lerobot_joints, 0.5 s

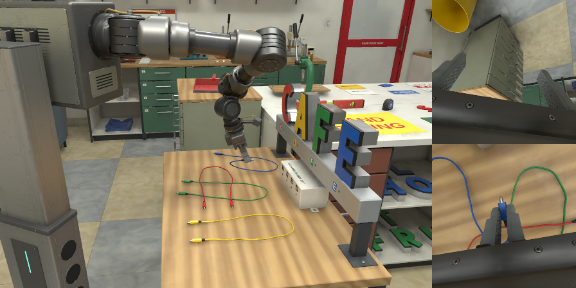R joints 83 66 -124 116 -61 -39 -154, 381 -505 107, 18 -31 -93, -92 -38 -5, 10. L joints 88 46 -91 117 -72 -24 142, 557 255 276, 44 -12 -89, 26 97 0, 110. Torso joints 917. Base. Camera -740 -818 637, 86 33 -38, 36 -93 0
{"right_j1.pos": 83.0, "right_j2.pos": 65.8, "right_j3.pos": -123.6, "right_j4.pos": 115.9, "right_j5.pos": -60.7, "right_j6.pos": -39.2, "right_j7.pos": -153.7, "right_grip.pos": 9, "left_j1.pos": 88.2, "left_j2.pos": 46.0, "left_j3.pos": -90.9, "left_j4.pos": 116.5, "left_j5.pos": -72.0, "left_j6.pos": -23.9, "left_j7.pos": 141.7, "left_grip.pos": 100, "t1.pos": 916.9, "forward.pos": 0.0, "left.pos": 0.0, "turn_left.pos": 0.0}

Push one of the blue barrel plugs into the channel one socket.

{"right_j1.pos": 80.4, "right_j2.pos": 66.4, "right_j3.pos": -119.6, "right_j4.pos": 115.8, "right_j5.pos": -62.6, "right_j6.pos": -39.5, "right_j7.pos": -98.8, "right_grip.pos": 0, "left_j1.pos": 88.3, "left_j2.pos": 46.0, "left_j3.pos": -90.9, "left_j4.pos": 116.5, "left_j5.pos": -72.1, "left_j6.pos": -23.8, "left_j7.pos": 141.7, "left_grip.pos": 100, "t1.pos": 915.9, "forward.pos": -0.1, "left.pos": 0.0, "turn_left.pos": 0.0}
